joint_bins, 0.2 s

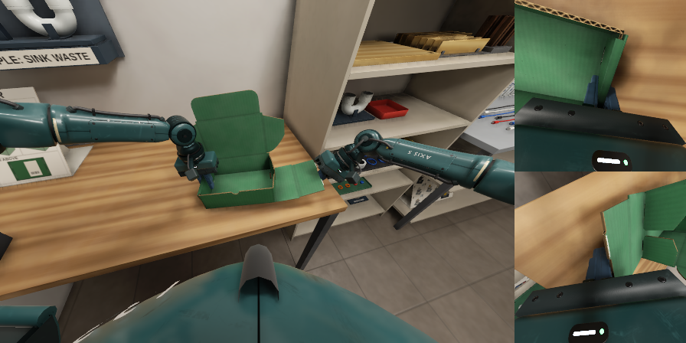R joints 75 52 -91 88 -62 59 -160, 490 -170 26, -2 63 -78, -5 78 63, 0. L joints 101 38 -119 96 102 -61 55, 480 164 28, 1 -13 -99, -4 99 -13, 9. Torso joints 311. Base. Head 0 45. Camera 110 0 462, 71 0 -71, 1 -100 0

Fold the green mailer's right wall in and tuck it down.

132 126 123 129 130 125 130 0 135 115 120 126 125 121 140 0 127 128 128 128 128 128
